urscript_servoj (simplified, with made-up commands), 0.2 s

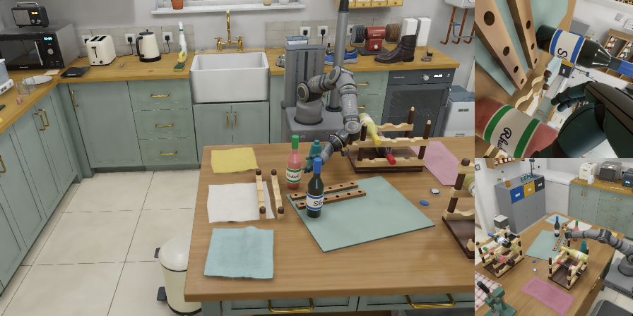R joints -29 53 -32 71 -51 53 35, 619 -97 116, -23 -84 -50, 97 -26 0, 76, tips 13 -5 104, 20 83 105, 6 84 105. Torso joints 579. Base. Camera 1898 -340 908, -86 -2 -51, 0 100 -4
servoj([-0.5010, 0.9274, -0.5586, 1.2456, -0.8965, 0.9187, 0.6188])
rq_move(14)
set_thumb([0.013, -0.005, 0.104])
set_index([0.020, 0.083, 0.105])
set_middle([0.006, 0.084, 0.105])
set_torso([0.579])
set_base([0.000, 0.000, 0.0000])

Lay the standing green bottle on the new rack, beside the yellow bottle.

servoj([-0.4897, 0.9249, -0.5888, 1.3221, -0.9280, 0.8367, 0.6780])
rq_move(15)
set_base([0.000, 0.000, 0.0001])
